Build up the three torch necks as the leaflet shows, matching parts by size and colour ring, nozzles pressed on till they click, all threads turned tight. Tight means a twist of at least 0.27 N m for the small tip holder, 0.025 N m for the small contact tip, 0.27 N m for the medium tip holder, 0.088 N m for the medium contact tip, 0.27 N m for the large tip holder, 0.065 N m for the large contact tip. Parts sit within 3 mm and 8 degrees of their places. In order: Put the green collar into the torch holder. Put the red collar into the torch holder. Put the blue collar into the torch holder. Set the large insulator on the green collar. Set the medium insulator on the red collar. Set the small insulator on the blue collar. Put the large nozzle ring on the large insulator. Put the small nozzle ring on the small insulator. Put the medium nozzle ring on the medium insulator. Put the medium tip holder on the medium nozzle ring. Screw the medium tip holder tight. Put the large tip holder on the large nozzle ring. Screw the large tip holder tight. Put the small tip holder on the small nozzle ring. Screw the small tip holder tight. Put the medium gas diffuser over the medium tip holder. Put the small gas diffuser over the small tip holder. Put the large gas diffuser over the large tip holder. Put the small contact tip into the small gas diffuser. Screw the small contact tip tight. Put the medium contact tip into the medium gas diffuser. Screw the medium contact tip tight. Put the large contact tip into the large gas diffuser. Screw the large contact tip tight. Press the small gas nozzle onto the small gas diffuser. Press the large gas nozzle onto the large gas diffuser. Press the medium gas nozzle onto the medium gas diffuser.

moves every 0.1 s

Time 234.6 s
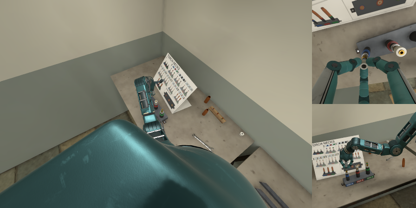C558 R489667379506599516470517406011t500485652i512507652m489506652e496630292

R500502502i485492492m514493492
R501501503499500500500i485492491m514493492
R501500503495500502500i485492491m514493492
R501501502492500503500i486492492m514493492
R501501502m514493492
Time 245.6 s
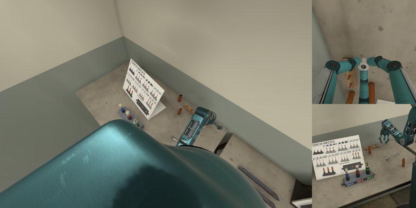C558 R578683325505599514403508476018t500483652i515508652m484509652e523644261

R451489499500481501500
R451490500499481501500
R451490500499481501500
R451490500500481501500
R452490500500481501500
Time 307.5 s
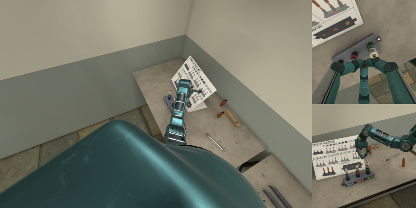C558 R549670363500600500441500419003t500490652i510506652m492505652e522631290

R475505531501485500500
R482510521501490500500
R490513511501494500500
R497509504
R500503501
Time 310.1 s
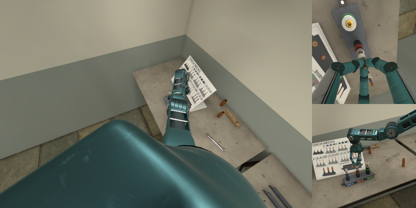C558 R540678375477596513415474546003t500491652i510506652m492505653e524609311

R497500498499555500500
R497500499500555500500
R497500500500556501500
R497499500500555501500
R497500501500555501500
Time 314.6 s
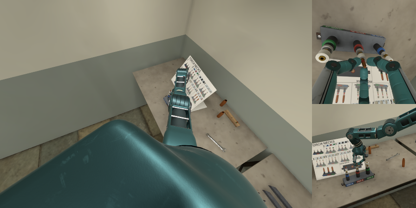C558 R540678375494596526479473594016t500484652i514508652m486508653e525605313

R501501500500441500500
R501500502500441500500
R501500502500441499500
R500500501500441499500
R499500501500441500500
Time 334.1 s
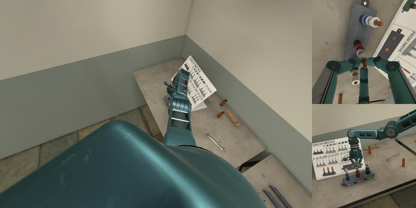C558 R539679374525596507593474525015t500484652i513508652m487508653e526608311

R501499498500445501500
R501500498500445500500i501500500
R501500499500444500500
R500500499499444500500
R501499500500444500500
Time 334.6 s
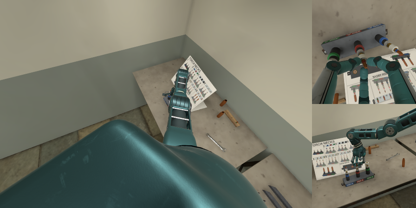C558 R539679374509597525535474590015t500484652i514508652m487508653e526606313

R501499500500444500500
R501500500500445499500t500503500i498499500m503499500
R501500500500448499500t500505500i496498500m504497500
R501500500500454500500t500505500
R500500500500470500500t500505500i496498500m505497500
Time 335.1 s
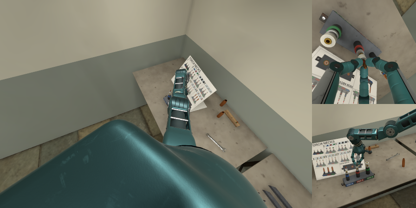C558 R540678374484596522444473579008t500488652i511506652m489506653e525607312

R499500500500487499500t500505500i496498500m501500499
R499500500500503499500t500505500i500500499
R498501499500516500500t500502498i497498498m506497497
R498500500500534500500t500505497i493496496m511494495
R497500500500548500500i491495496m512493495
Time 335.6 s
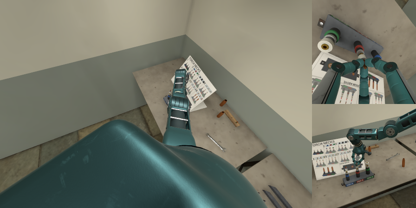C558 R539679374491597524465474590004t500491652i510506652m490506653e525607312

R497500500500555501500t500506497
R498500500500556501500t500507496i491495495m511494494
R498500500500556500500t500508496i490495495m512493493
R499500501500556500500t500508496i489494494
R499500501500556501500m513493493
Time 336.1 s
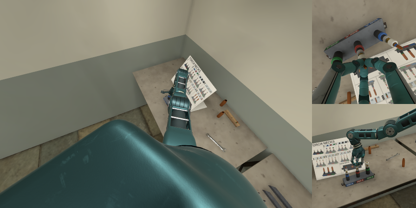C558 R539679374517596520560474575003t500492652i509505652m491505653e525606312

R500500501500556501500
R500500501500557500500
R501500501500556500500
R502500501500556500500
R502500501500556500500
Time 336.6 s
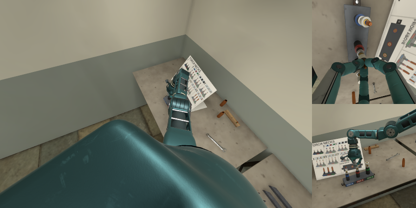C559 R539678375526597495595474485003t500491652i509505652m491505653e526608311

R502500500501557500500
R503500499501556500500
R503500499500556500500
R504501499500556499500
R504501499500553499500i488493493m510495494
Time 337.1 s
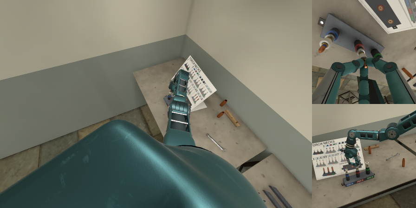C559 R539679375508597476535474410003t500491652i511506653m493504653e525611309

R504501498500546499500
R504501498500528498500i487493492m508496495
R503500498500510498500
hold
Rm507497496
Rt500506497i490494494m505498497
Rt500502499i496498498m502499499
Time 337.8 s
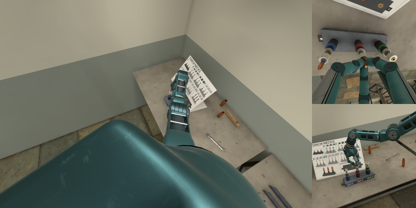C559 R539679375499597475502475403003t500491652i512507653m494504652e525613308

R503500498499498499500t500499500i501500500m499500500
R503501498499493499500t500499500m499501500
R503501498500485499500t500498500i501501500m498501500
R501500497500468499500t500498500i502501500m498501500
R500500497500451499500t500495500i504502500m495503500
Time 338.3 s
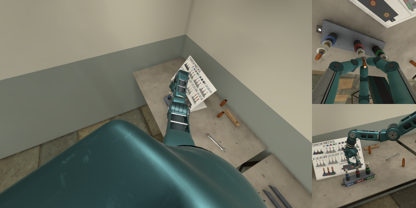C558 R539678375509597476536474410010t500487653i514508653m491505652e525613308

R500501498500444500500t500496499i501501499m495503500
R500500498500443500500t500496499
R499499499500442500500t500499500
R499500499500442500500
R500500498500443500500
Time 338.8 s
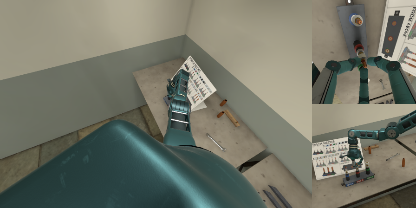C558 R539679374526597498596474489016t500483652i514508652m486508652e526610310

R501500498499443500500
R501499498499443500500
R500499498500443500500
R501500498500443500500
R501500499499442500500
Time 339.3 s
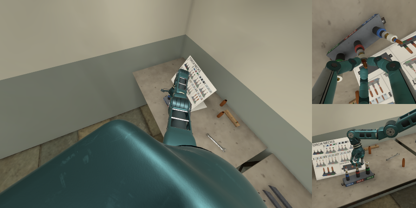C558 R539679374515596522555474579016t500484653i514508652m486508652e526607312

R501499500499442500500
R501500499500443500500
R501500500500443500500
R501500500500442500500
R501499501500442500500
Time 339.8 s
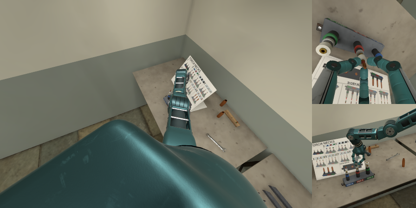C558 R540679374490596525466473590016t500484653i514508652m486508652e525606312

R501500501500443499500
R501500501500443499500
R500500501500443500500
R500500502500447500500
R500500502501453499500
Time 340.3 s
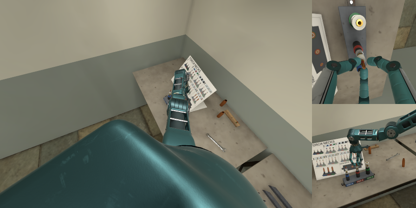C558 R540678374474596503405473515016t500484653i514508652m486508652e524609311

R500500501501460496500
R499500500502465493500
R498500500503468493500
R498500499504468493500
R498500499506462492500
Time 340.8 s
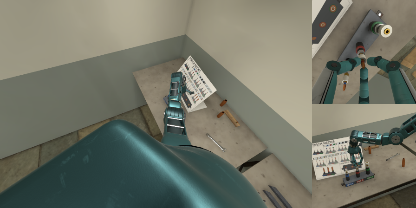C558 R540678374488599493418486444016t500484653i514508652m486508652e521618305

R498501499507457492500
R499500499507461493500
R501500499507470496500
R501500499504483498500
hold
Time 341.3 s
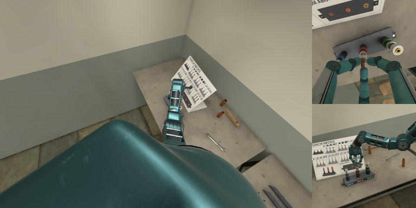C558 R539678374500600500458500409016t500484653i514508652m486508652e519629294

hold
hold
hold
hold
R500500500
hold
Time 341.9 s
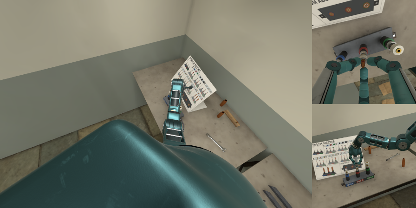C558 R539679374500600500458500409016t500484653i514508652m486508652e519629294

hold
R500500501
R501500502t500503500i498499500m502499500
Rt500505500i496498500m504498500
Rt500505500i496498500
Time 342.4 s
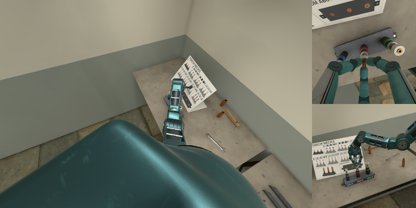C558 R540679375500600500458500409010t500487653i512507653m488507652e520628294

Rt500505500i496497500m504498500
Rt500505500i495497500m504498500
Rt500501500m501500500
Rt500508496i490494494m510494494
Rt500524484i471483476m529483476
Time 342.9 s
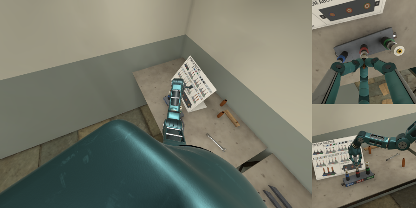C558 R540679375500600500458500409004t500490653i509505653m491505652e520628295

Rt500531477i465480465m536479466
Ri466480467
R499499500500504500500t500529479
R499499499500523500500t500528480
R499499499500543500500
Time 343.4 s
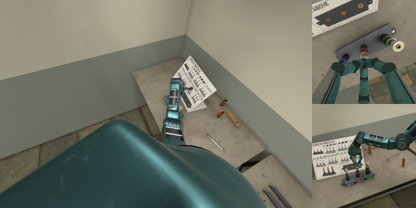C558 R539679375500600500438500421001t500492652i508504652m491505652e518627295

R499499500500552500500t500532476i463479462m538478462
R499499500500550500500t500535472i461477456m541476455
R499499500500533499500t500537468i458476449m543475449
R499499500500515499500m543475448
R499499500500505500500
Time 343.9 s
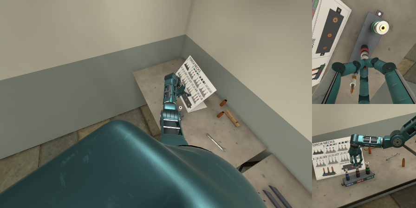C559 R540679375500600500405500470000t500494651i508505652m491505651e516620303

Rt500535470
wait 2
Rt500520487i473485479m527484479
R498499500500499500500t500501500i499500500m501500500
R498499500500494500500t500499500i501500500m499500500
R498499500500487500500t500499500m499501500
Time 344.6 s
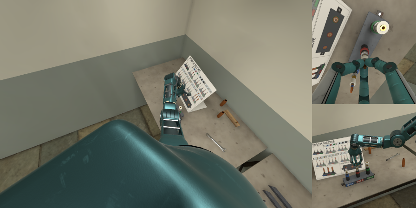C558 R540679375500600500406500466005t500491652i510506653m490506652e516620303

R499500499500479500500t500499499i500500499m499501499
R499500499500472500500t500499498i501501499m498501499
R500500500500469500500t500498498i502501499m498501499
R500500500500468500500m498501500
R500500500500468501500
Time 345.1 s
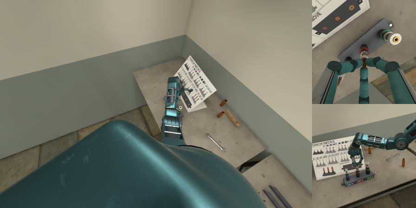C558 R539679375500600500434500425010t500488650i512507652m488507651e518626297

R501500500501470501500t500499501
R501499500501481500500
Rt500498502i501501501
R500500500500499500500t500498501m499501501
Rt500498501
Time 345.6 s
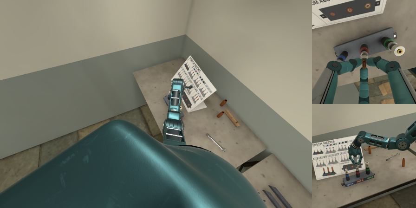C558 R540679375500600500459500409013t500485652i513508652m487508652e520628294

R500500500
hold
R500500499t500502500i498499500m502499500
Rt500505500i496498500m504498500
Ri496497500
Rt500505500i496497500m504498500
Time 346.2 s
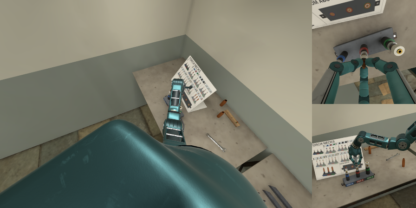C558 R540679375500600500458500409007t500489653i510506653m489506653e520628294

Rt500499500i495497500m504498500
Rt500501499i498499499m501499499
Rt500517490i479488485m520488486
Rt500532478i464479465m536479466
R500500500500503500500t500539467i457475447m543475448
R500499500500517500500
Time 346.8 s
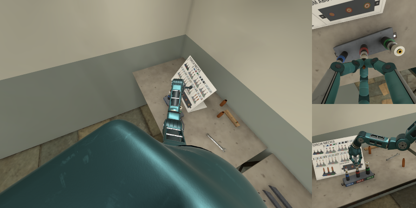C558 R539679375500600500458500409001t500491651i507504652m492505652e519628294

R500499500500533500500t500537468i458476449
R499499500500539500500
R500499500500536500500
R500499500500522499500
R499498500500508499500
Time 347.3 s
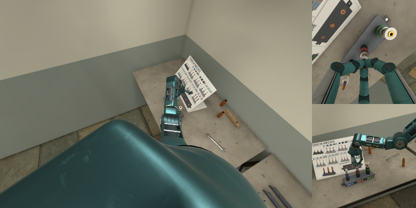C558 R540679375500600500416500445001t500492651i507504651m492505651e517624300

Rt500535470
hold
Rt500528479i464479464m536479464
Rt500510494i485492491m515491491
Rt500499500i500500501m500500501
Rt500499500i501500500m499500500
